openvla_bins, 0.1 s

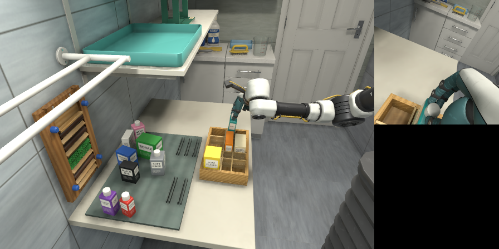R 201 -42 1067, -27 73 63, 24 -59 78, 16, tips 15 28 124, 24 58 126, 7 59 125, -10 43 56, -22 42 51. Base. Camera 696, -2 -84 -54

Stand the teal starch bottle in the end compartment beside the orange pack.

128 128 128 127 128 128 3 128 128 128 128 128 128 128 128 128 128 128 128 128 128 128 128 128 128
